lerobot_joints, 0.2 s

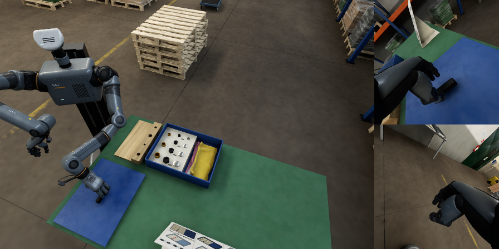R joints 119 58 -121 119 -89 86 -28, 422 -184 998, 0 0 -100, 20 -98 0, 22, tips 17 28 124, 25 66 125, 6 66 124, -14 66 121. L joints 51 15 -45 68 9 -100 95, 682 112 917, 0 0 -100, -60 -80 0, 44, tips 17 -17 124, 26 -77 125, 6 -77 125, -15 -77 121. Torso joints 682. Base. Camera 1198 453 1985, -63 16 -76, 21 98 3
{"right_j1.pos": 118.6, "right_j2.pos": 57.6, "right_j3.pos": -120.8, "right_j4.pos": 118.5, "right_j5.pos": -89.0, "right_j6.pos": 86.4, "right_j7.pos": -28.0, "right_grip.pos": 23, "right_thumb_x.pos": 16.6, "right_thumb_y.pos": 27.6, "right_thumb_z.pos": 123.5, "right_index_x.pos": 25.2, "right_index_y.pos": 66.0, "right_index_z.pos": 124.6, "right_middle_x.pos": 5.6, "right_middle_y.pos": 66.5, "right_middle_z.pos": 124.4, "right_ring_x.pos": -14.3, "right_ring_y.pos": 65.9, "right_ring_z.pos": 120.9, "left_j1.pos": 51.3, "left_j2.pos": 14.9, "left_j3.pos": -45.0, "left_j4.pos": 68.2, "left_j5.pos": 9.4, "left_j6.pos": -100.1, "left_j7.pos": 95.2, "left_grip.pos": 46, "left_thumb_x.pos": 16.7, "left_thumb_y.pos": -16.7, "left_thumb_z.pos": 123.6, "left_index_x.pos": 26.3, "left_index_y.pos": -77.2, "left_index_z.pos": 124.6, "left_middle_x.pos": 5.6, "left_middle_y.pos": -77.2, "left_middle_z.pos": 124.7, "left_ring_x.pos": -15.3, "left_ring_y.pos": -77.1, "left_ring_z.pos": 121.0, "t1.pos": 681.9, "forward.pos": 0.0, "left.pos": 0.0, "turn_left.pos": 0.0}

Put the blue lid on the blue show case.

{"right_j1.pos": 118.5, "right_j2.pos": 57.6, "right_j3.pos": -120.8, "right_j4.pos": 118.5, "right_j5.pos": -89.0, "right_j6.pos": 86.4, "right_j7.pos": -28.0, "right_grip.pos": 23, "right_thumb_x.pos": 16.7, "right_thumb_y.pos": 27.3, "right_thumb_z.pos": 123.5, "right_index_x.pos": 25.2, "right_index_y.pos": 66.4, "right_index_z.pos": 124.5, "right_middle_x.pos": 5.6, "right_middle_y.pos": 66.5, "right_middle_z.pos": 124.4, "right_ring_x.pos": -14.3, "right_ring_y.pos": 66.0, "right_ring_z.pos": 120.9, "left_j1.pos": 51.5, "left_j2.pos": 14.0, "left_j3.pos": -44.7, "left_j4.pos": 66.3, "left_j5.pos": 9.1, "left_j6.pos": -100.8, "left_j7.pos": 97.3, "left_grip.pos": 46, "left_thumb_x.pos": 16.8, "left_thumb_y.pos": -16.9, "left_thumb_z.pos": 123.6, "left_index_x.pos": 26.3, "left_index_y.pos": -77.3, "left_index_z.pos": 124.6, "left_middle_x.pos": 5.6, "left_middle_y.pos": -77.2, "left_middle_z.pos": 124.7, "left_ring_x.pos": -15.3, "left_ring_y.pos": -77.2, "left_ring_z.pos": 121.0, "t1.pos": 681.9, "forward.pos": -0.1, "left.pos": 0.0, "turn_left.pos": 0.0}
